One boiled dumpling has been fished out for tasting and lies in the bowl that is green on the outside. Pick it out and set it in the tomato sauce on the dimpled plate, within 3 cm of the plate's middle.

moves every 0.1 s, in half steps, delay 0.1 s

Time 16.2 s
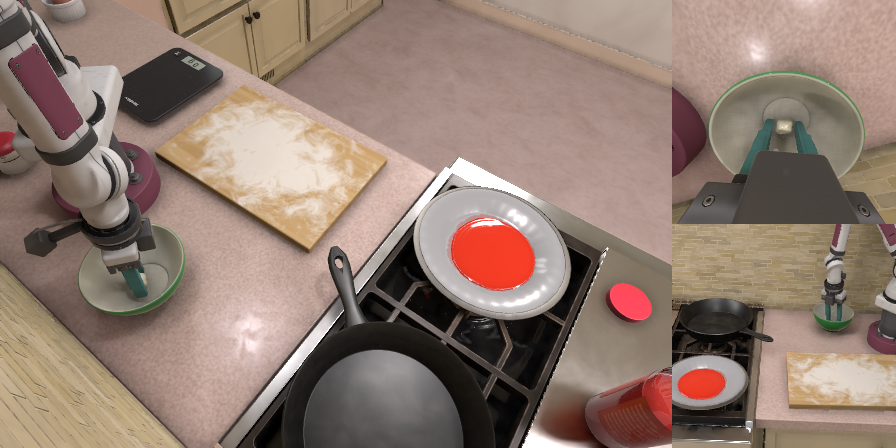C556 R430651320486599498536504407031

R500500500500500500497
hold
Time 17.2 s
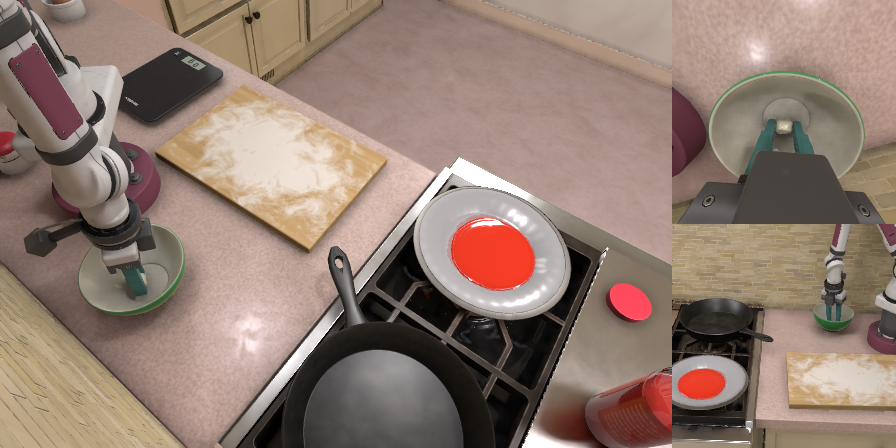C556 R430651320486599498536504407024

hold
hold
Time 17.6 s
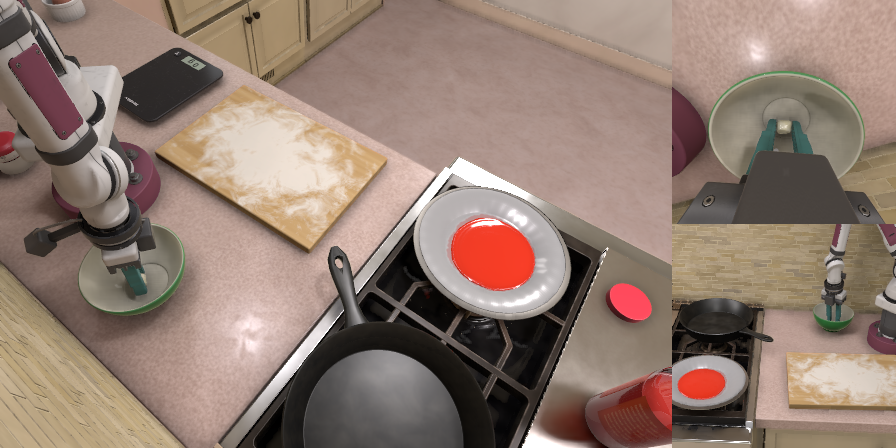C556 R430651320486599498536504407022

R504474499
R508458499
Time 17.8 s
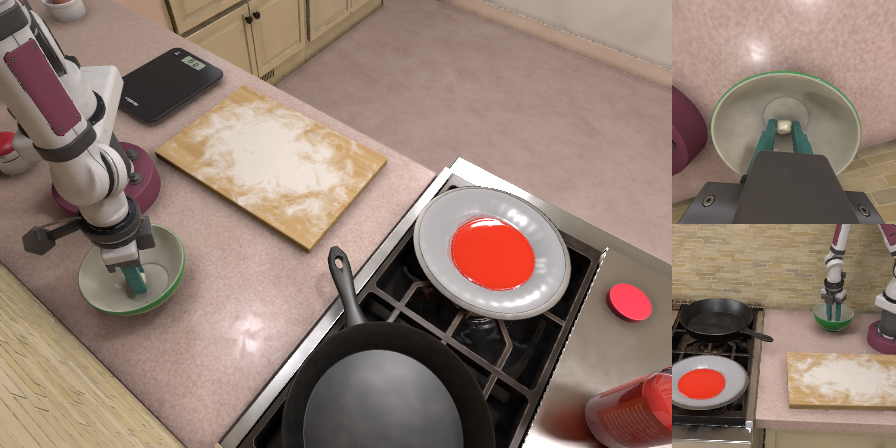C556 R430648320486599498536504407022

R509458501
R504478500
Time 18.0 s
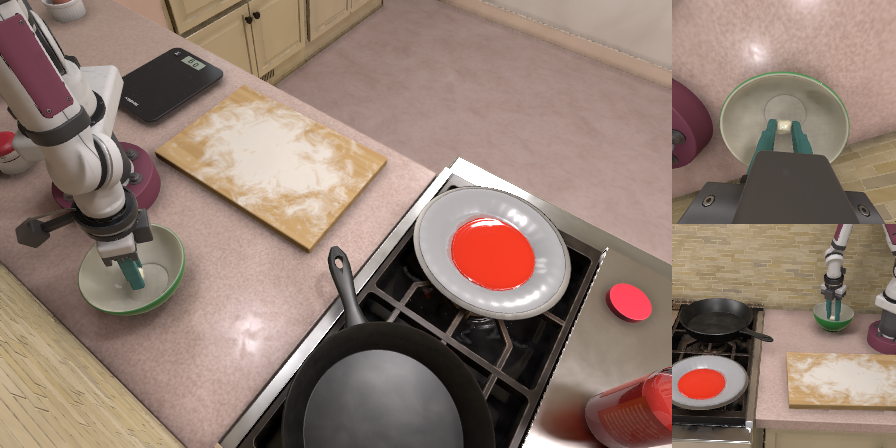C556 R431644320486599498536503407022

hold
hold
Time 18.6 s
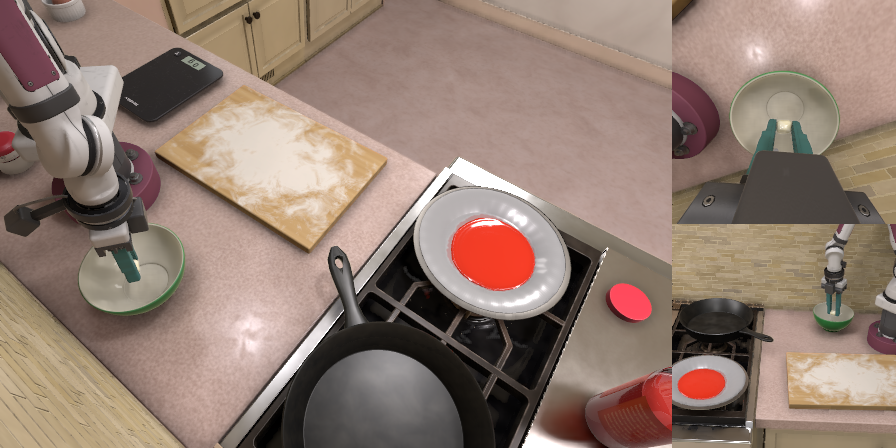C556 R432637320486599498536503407022

R537440503
R570450510
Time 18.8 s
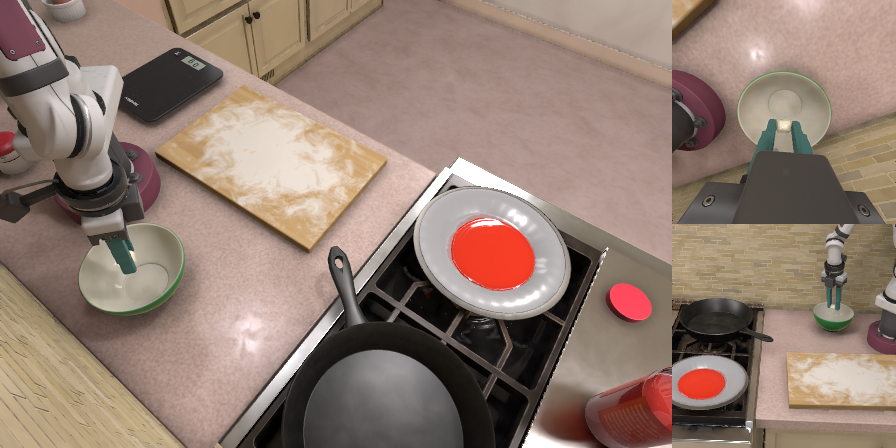C556 R435630321486599498536503407022

R592468513501502497500
R603486513500502496500
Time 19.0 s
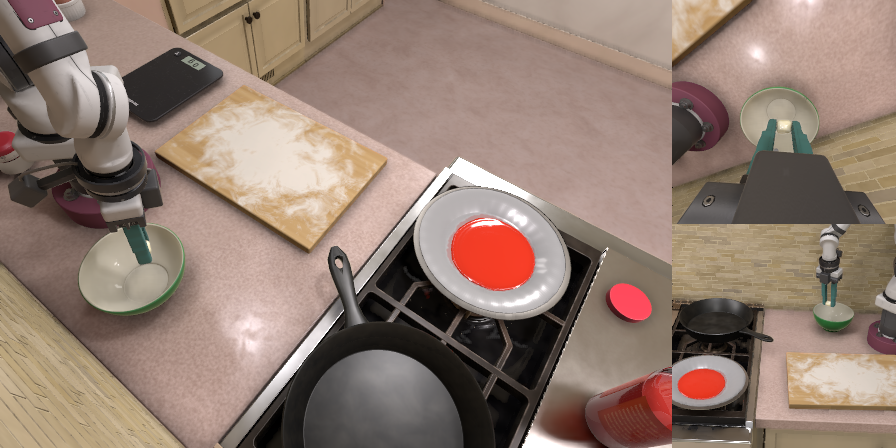C556 R445626322486599498536503407022

R607498514501506491500
R610502515501508485500
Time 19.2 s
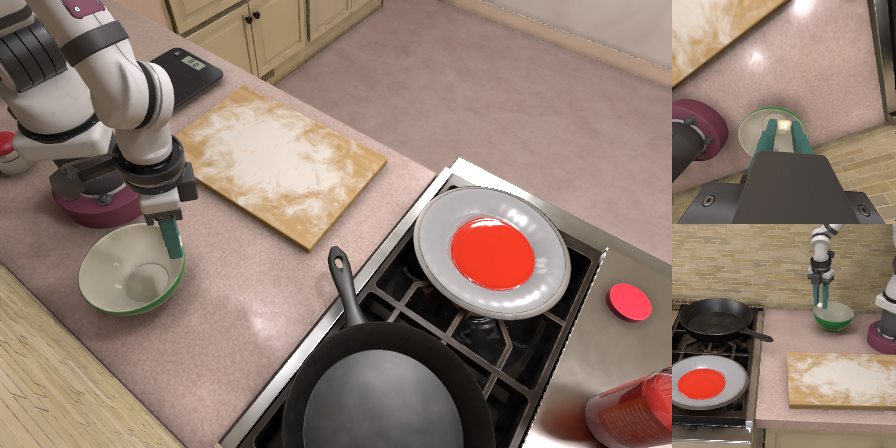C556 R456626323488599498534502406022

R610500515501510480500
R610500515501512480500
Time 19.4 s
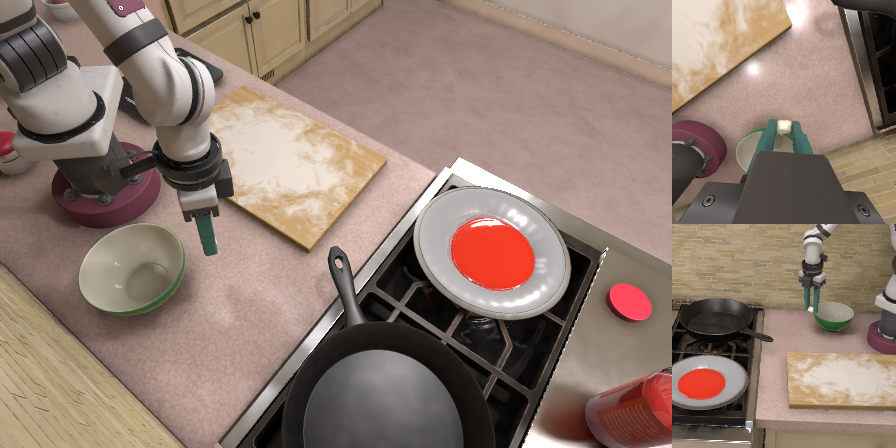C556 R468626325494600498531500405022

R612502514501512478500
R612502514501512478500
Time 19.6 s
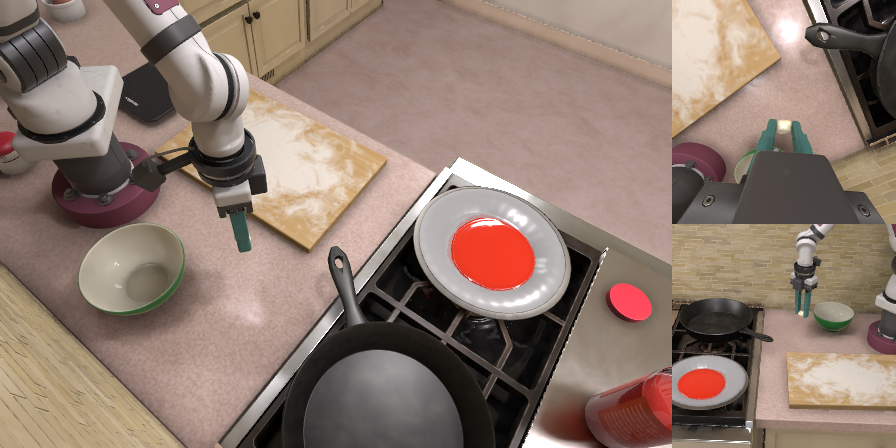C556 R480626326500600498526498404022

R612500514501512478500
R612500514501512478500
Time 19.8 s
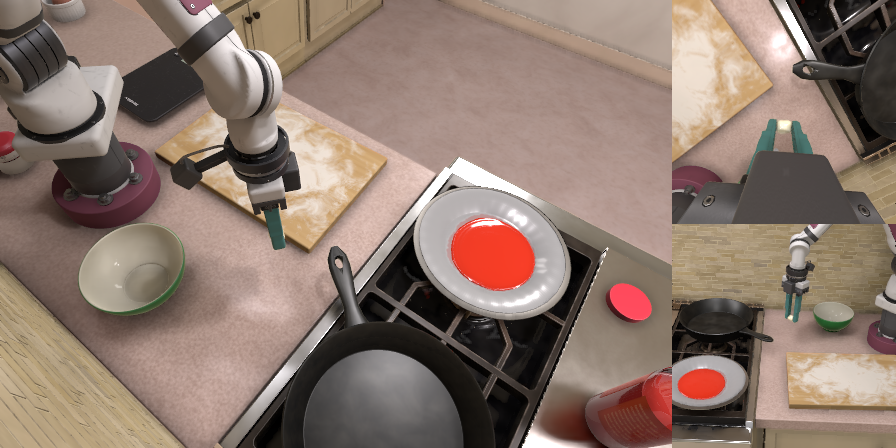C556 R492626328507600498522497403022

R612500514501512478500
R612500514501512478500
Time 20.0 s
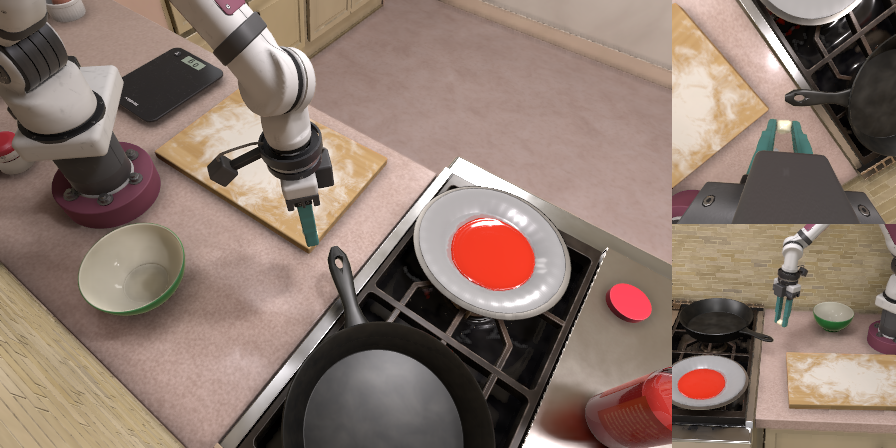C556 R504626329514599498517495402022

R612500514501512478500
R611500512501512478500
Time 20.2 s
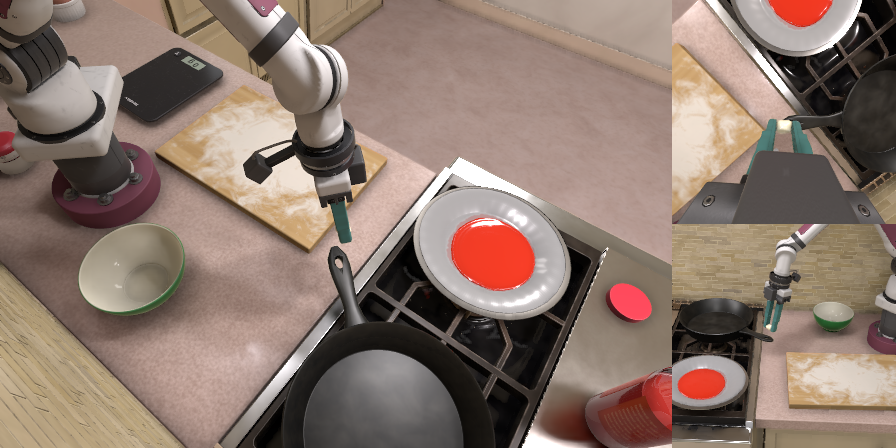C556 R516626331521598497513494401022

R611500512501512478500
R612500514500512477500
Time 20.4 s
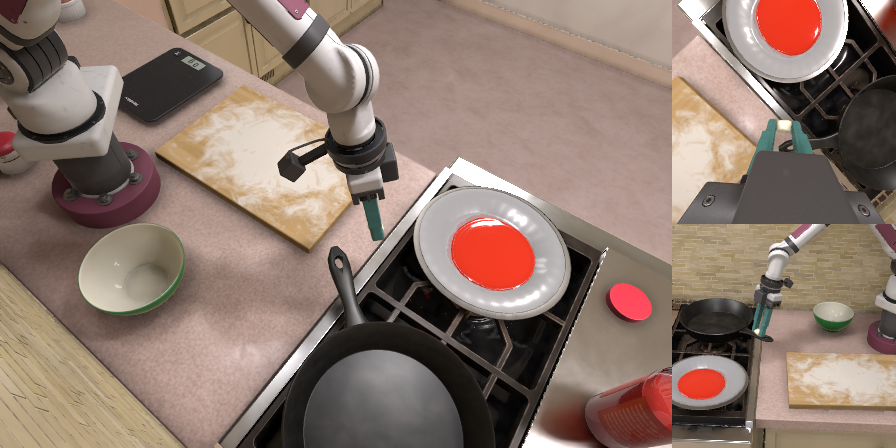C556 R528625332527596496508494400022

R614502513500512477500
R611504512501512478500
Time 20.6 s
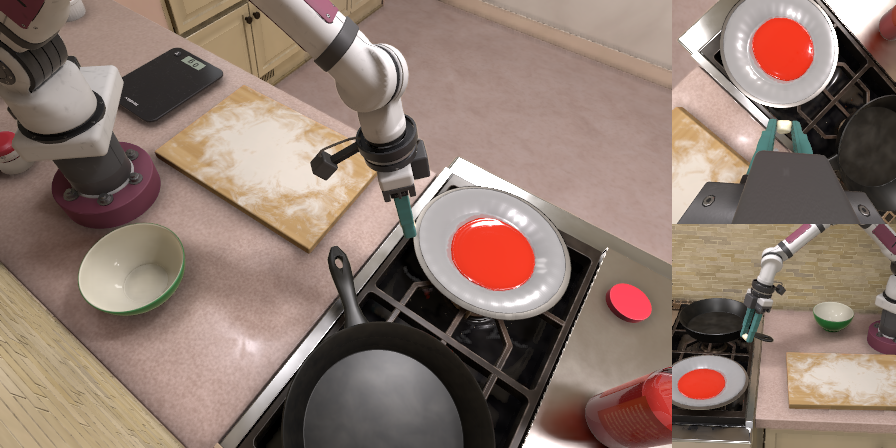C556 R540625333534594494503493400022

R609512513500510483500
R607522514499508485500
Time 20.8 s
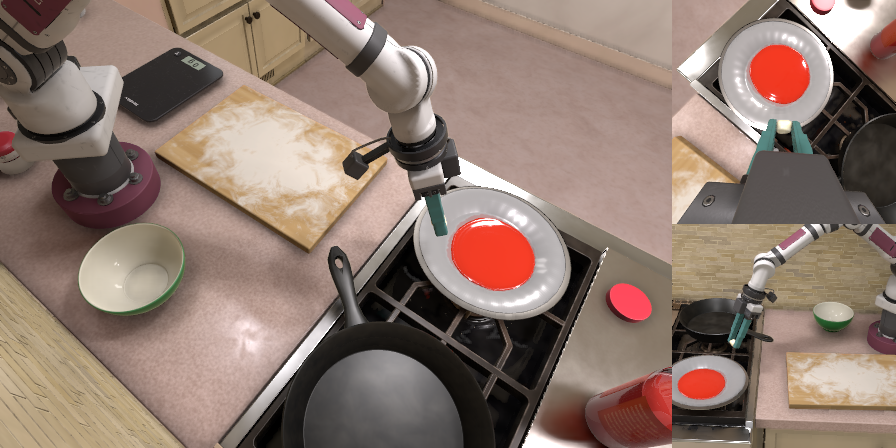C556 R551626335539592493498493400022

R600540512500504489500
R587554510500502494500
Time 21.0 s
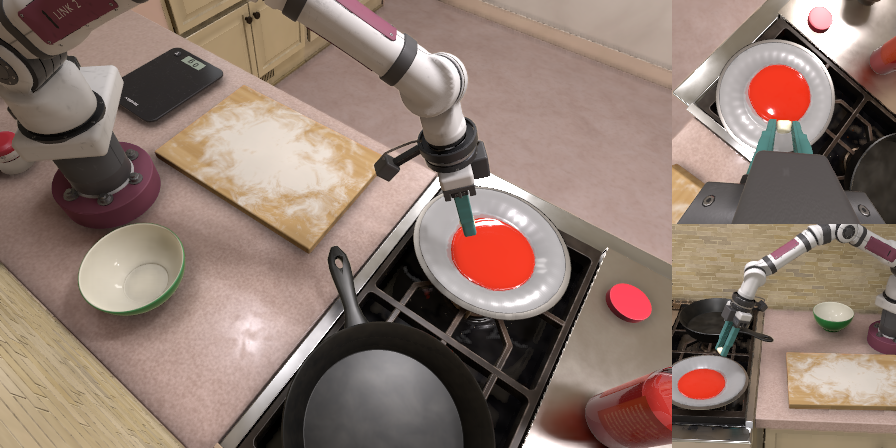C556 R562630336541591492496493400022

R565562508
R540564504
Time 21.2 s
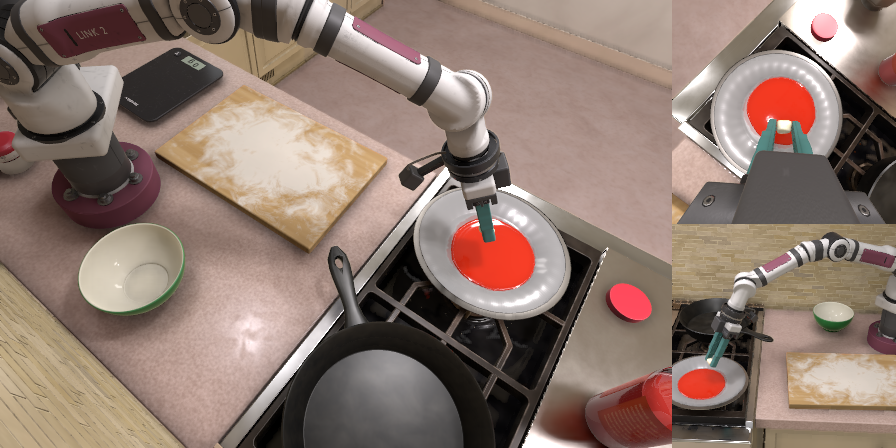C556 R569637337542591492496493400022

R520556503
R509544501
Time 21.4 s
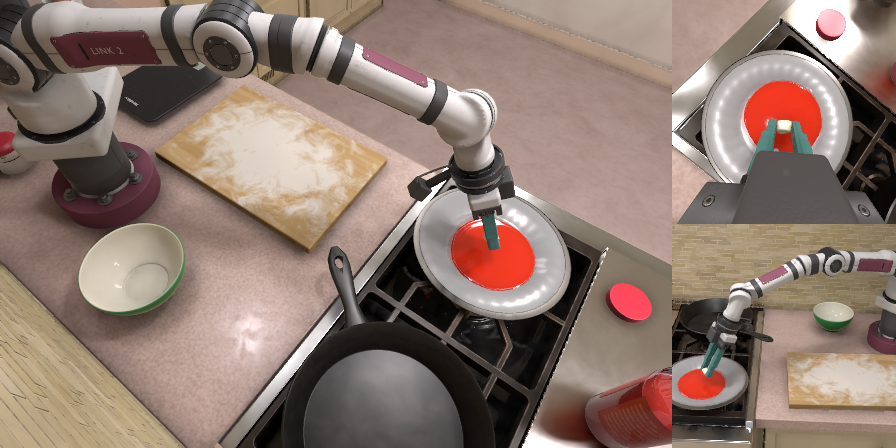C556 R571643337542590492496493400022

R504534499
R504524499
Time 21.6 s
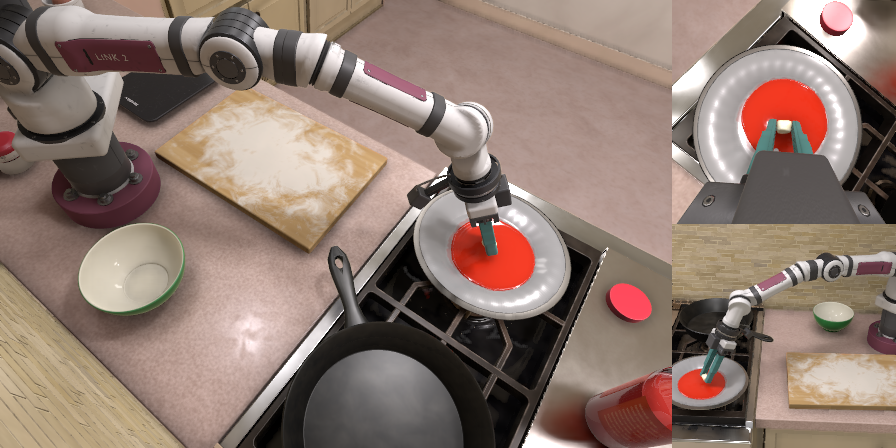C556 R572646337543590492496493400022

R502512499
hold
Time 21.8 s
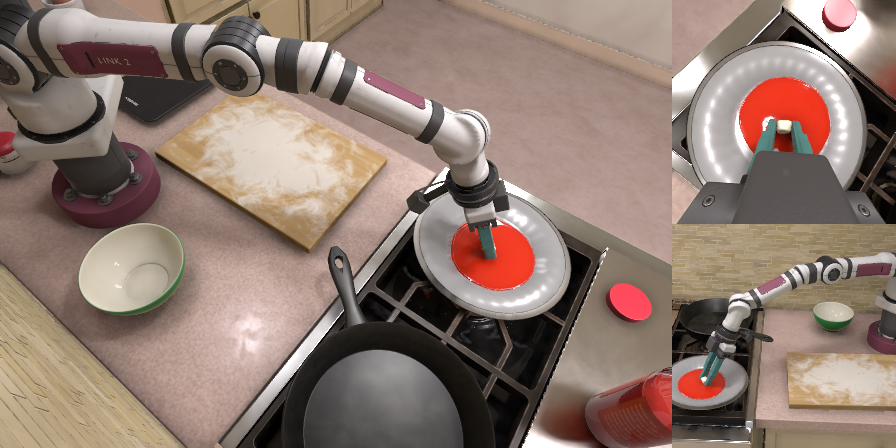C556 R572648337543590492496493400022

hold
hold
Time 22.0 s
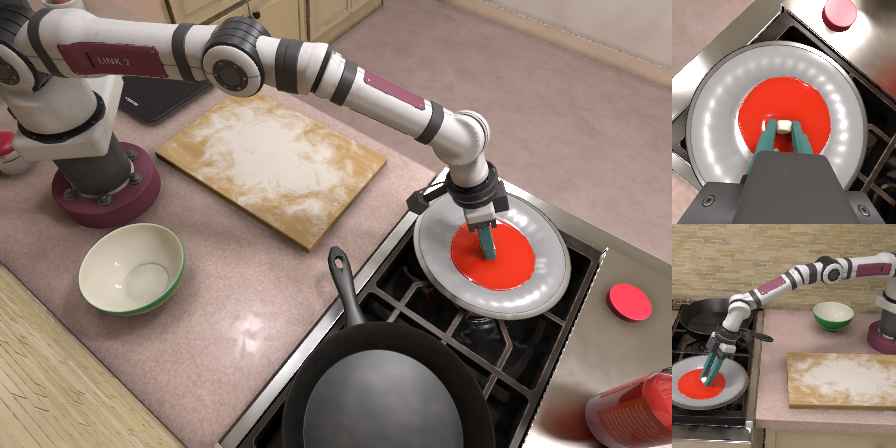C556 R572648337543590492496493400022

hold
hold
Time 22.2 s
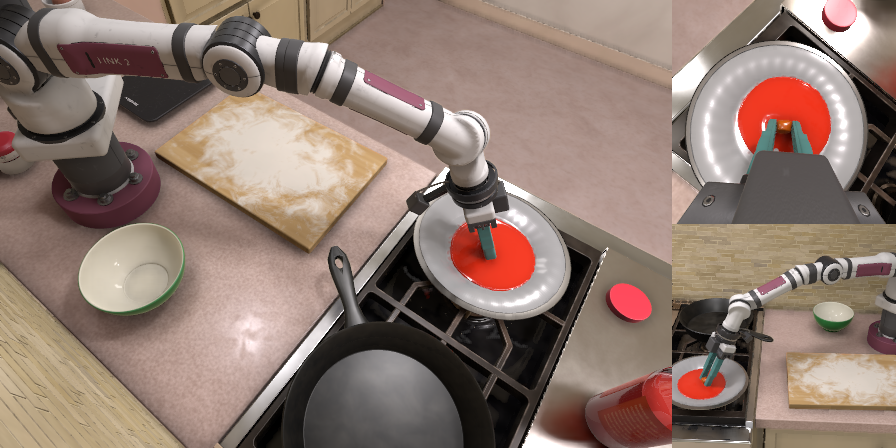C556 R572648337543590492496493400022

hold
hold
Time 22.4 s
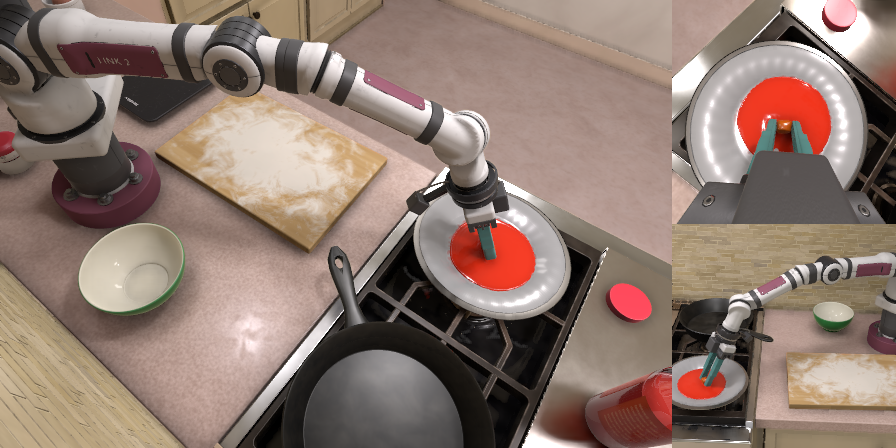C556 R572648337543590492496493400022

hold
R500500500500500500514
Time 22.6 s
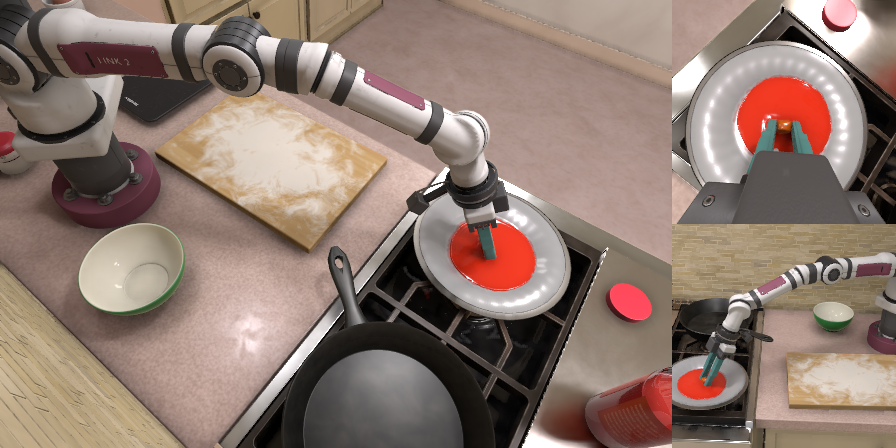C556 R572648337543590492496493400022

R500502500
hold
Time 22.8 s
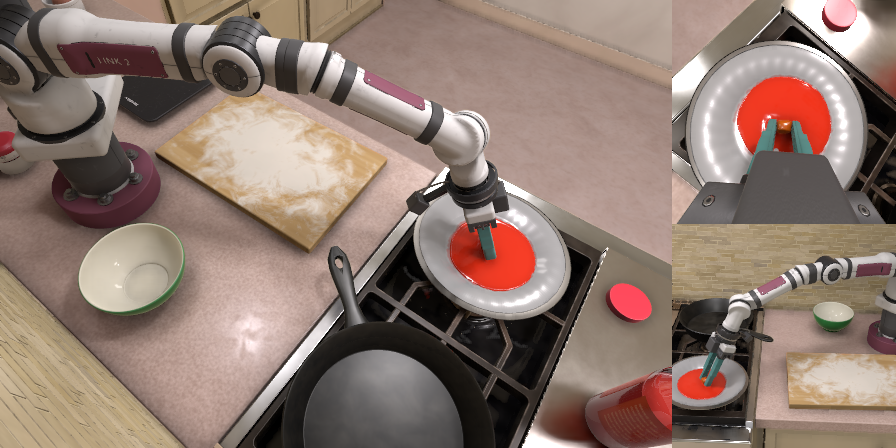C556 R572648337543590492496493400022

hold
hold
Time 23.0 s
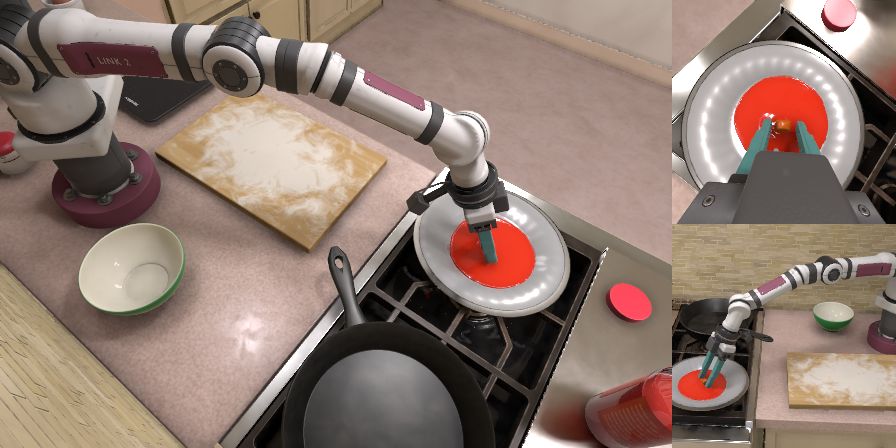C556 R572648337543590492496493400036

hold
hold
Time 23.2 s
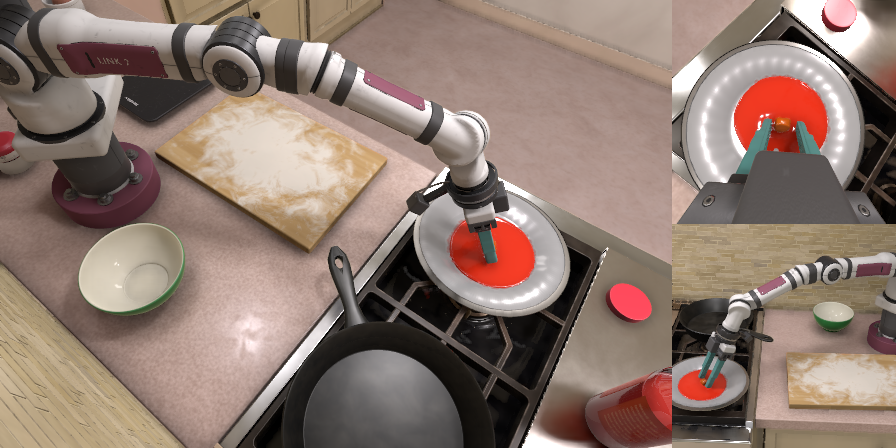C556 R572648337543590492496493400036

hold
R496496501
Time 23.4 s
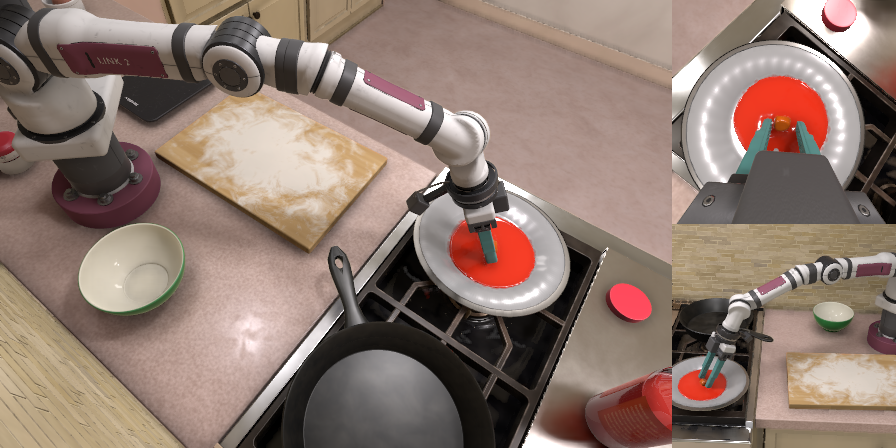C556 R572648337543590492496493400036

R490484502
R484462504500500500540
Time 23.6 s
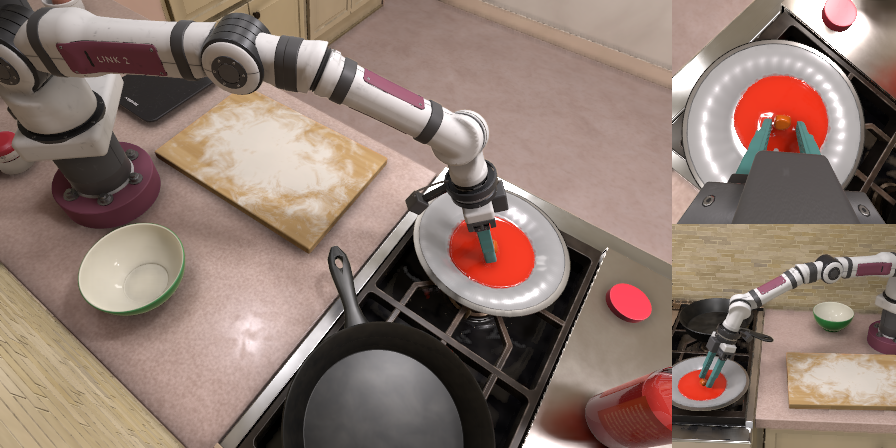C556 R571646337543590492496493400036

R474444505500500500540
R466430506500500500540
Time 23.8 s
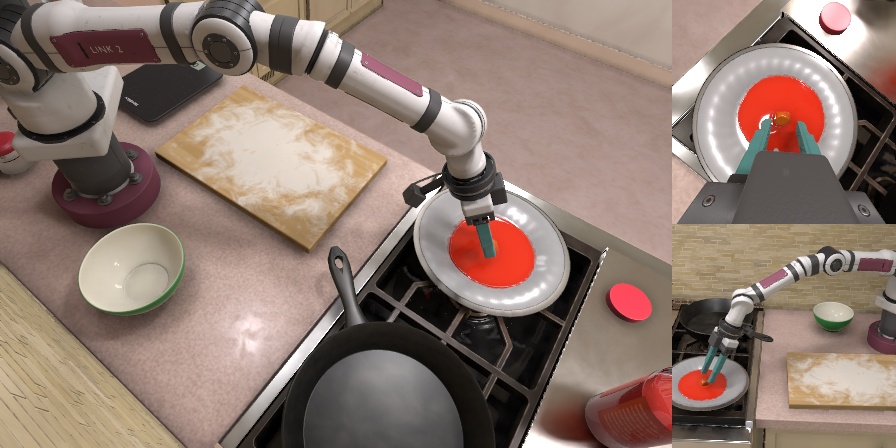C556 R569641338543590492496493400051

R460420506500500500529
R462426506
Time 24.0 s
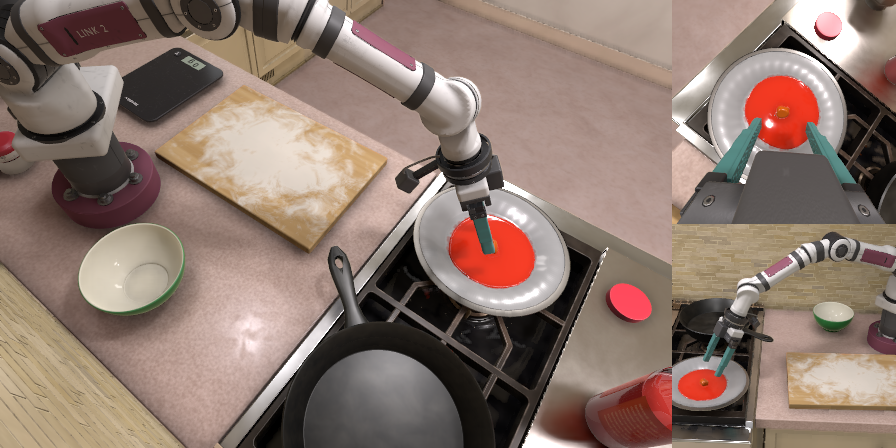C556 R564632339544589492496493400079

R472442504
R484464504
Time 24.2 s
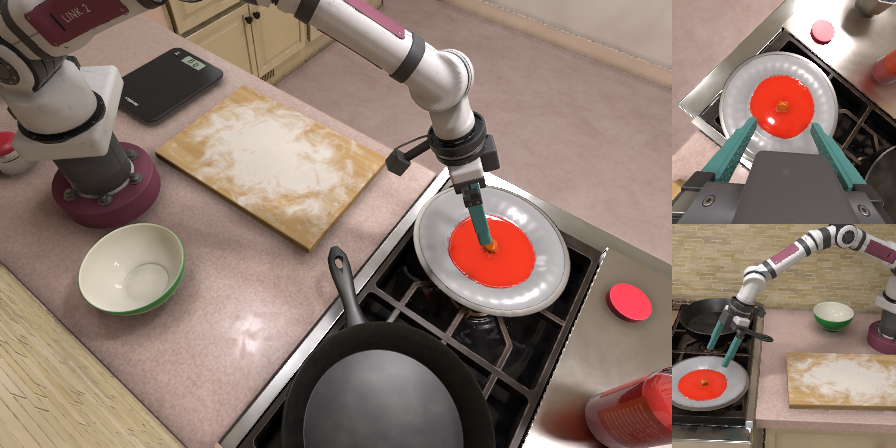C556 R561625339544589492496493400080

R492484503
R498496501501500502500
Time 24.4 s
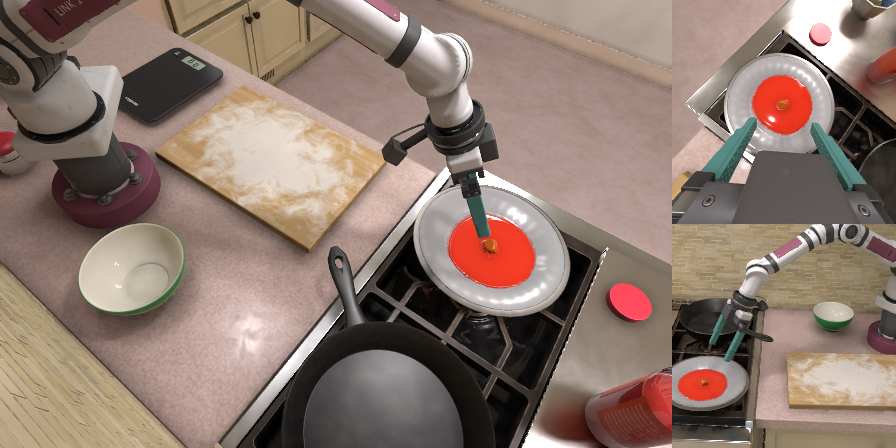C556 R560623339544590492496493400080

hold
hold
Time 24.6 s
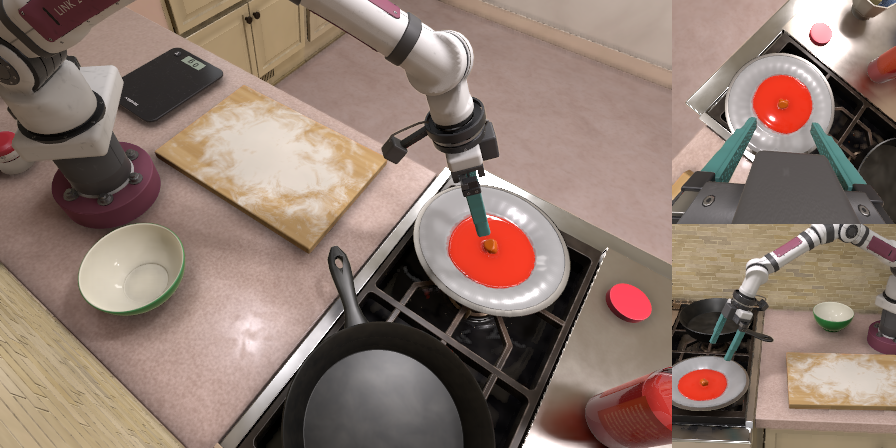C556 R560623339543590492496493400080

hold
hold
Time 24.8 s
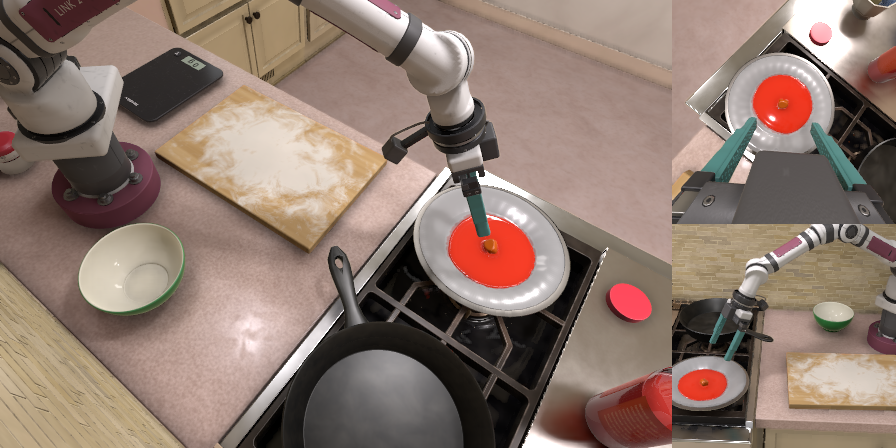C556 R560623339543590492496493400080

hold
hold
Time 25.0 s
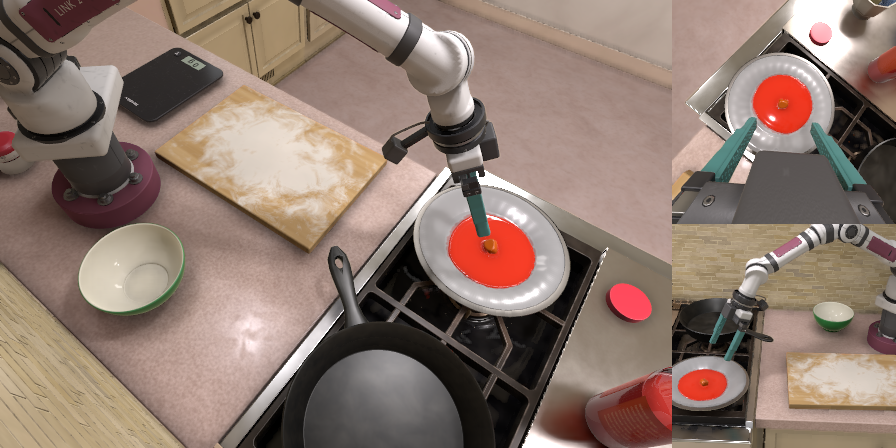C556 R560623339543590492496493400080

hold
hold
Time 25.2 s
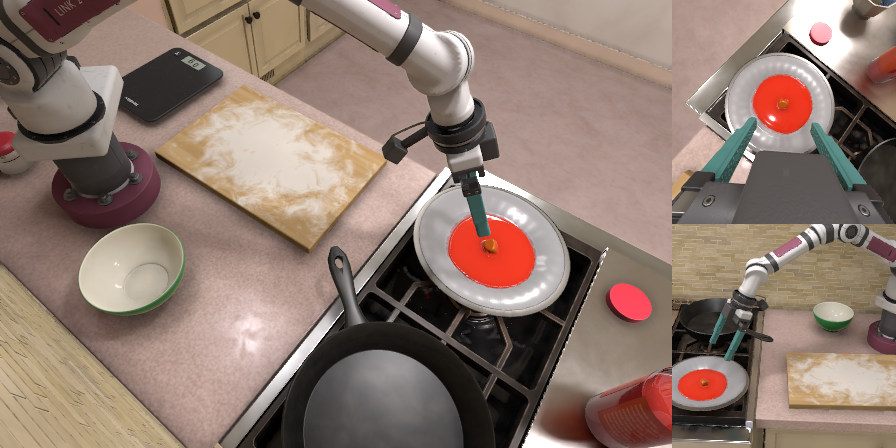C556 R560623339543590492496493400080

hold
hold
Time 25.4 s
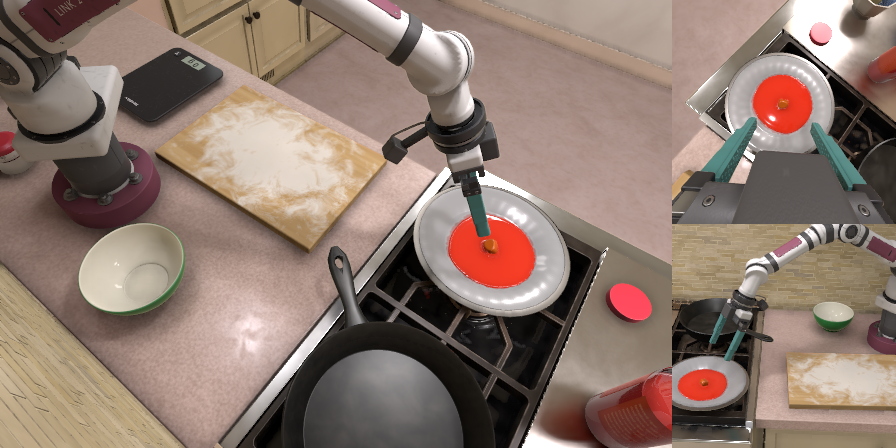C556 R560623339543590492496493400080

hold
hold
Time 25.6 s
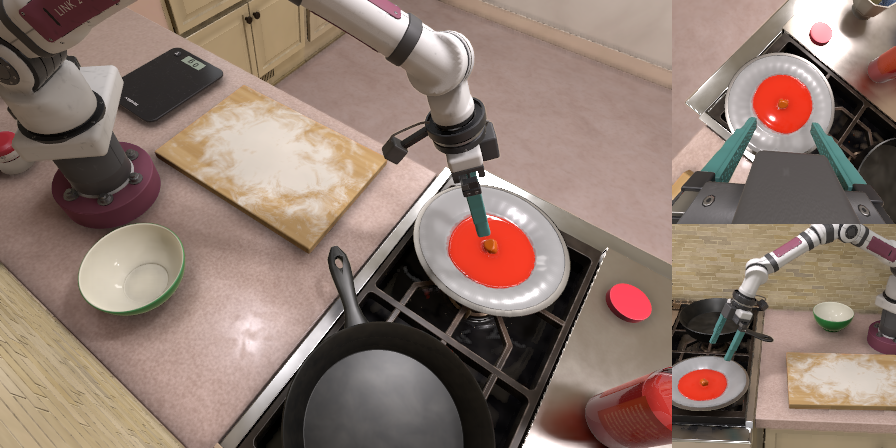C556 R560623339543590492496493400080

hold
hold
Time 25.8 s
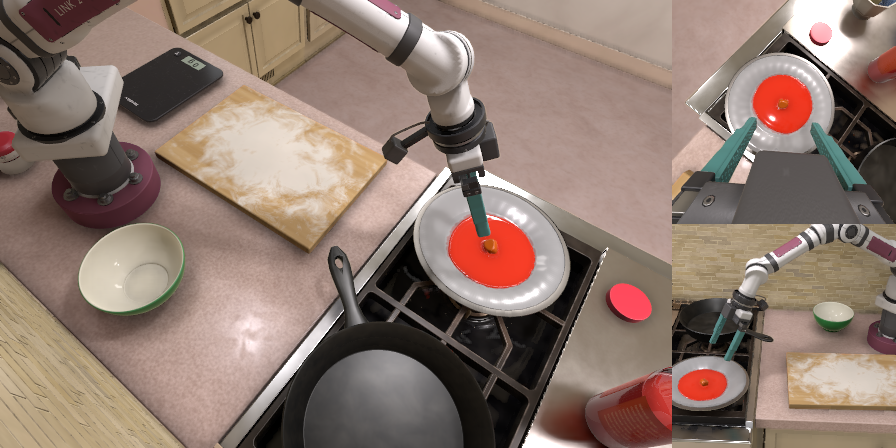C556 R560623339543590492496493400080

done
